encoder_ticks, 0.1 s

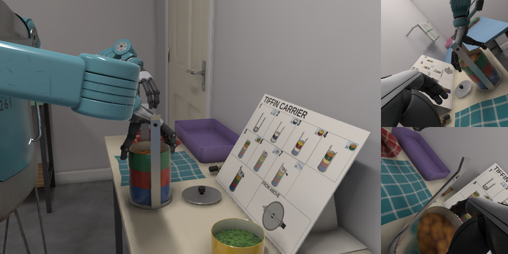R joints 86 1 -98 101 42 -75 80, 412 128 915, -1 1 -100, 87 49 -1, 96, tips 16 -20 118, 21 115 119, 4 115 121. L joints 0 54 28 109 100 -83 -49, 399 385 986, 15 -21 -97, -54 80 -26, 60, tips 15 -9 125, 21 -84 125, 4 -84 125. Torso joints 307. Base. Camera 439 -757 1232, 9 96 -27, 100 -9 2
3027,2055,935,3200,2520,1199,2955,96,16,-20,118,21,115,119,4,115,121,2052,2661,2369,3284,3182,1102,1495,60,15,-9,125,21,-84,125,4,-84,125,307,0,0,2048

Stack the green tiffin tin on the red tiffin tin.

3037,2055,945,3205,2534,1190,2950,96,15,-21,117,21,113,120,4,115,121,2051,2661,2369,3285,3182,1101,1495,61,16,-9,125,21,-85,125,4,-84,125,307,0,0,2048
